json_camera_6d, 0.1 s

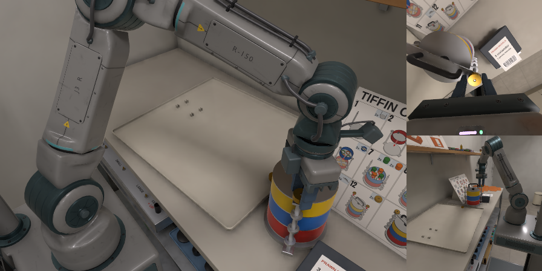R 184 110 575, 4 76 65, 12 64 -76, 34. Base. Camera 668, -5 -76 -64
{"arm": {"position": [0.184, 0.110, 0.575], "rotation": [0.991, -0.113, 0.067, 0.124, 0.637, -0.761], "gripper": 0.034}, "base": [0.000, 0.000, 0.000]}

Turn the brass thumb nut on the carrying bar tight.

{"arm": {"position": [0.184, 0.111, 0.574], "rotation": [0.812, -0.407, 0.419, 0.582, 0.501, -0.641], "gripper": 0.034}, "base": [0.000, 0.000, 0.000]}
